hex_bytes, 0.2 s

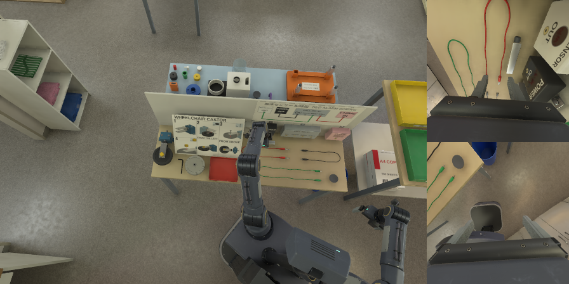R 721 1287 93, 0 100 1, 75 0 -66, 110. L 307 1438 545, 34 94 -3, 8 0 100, 44. Base. Camera 1570, -1 93 36, 100 1 0

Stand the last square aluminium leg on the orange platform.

7FB8037FF80080080000084684C8D7800800800423800800800
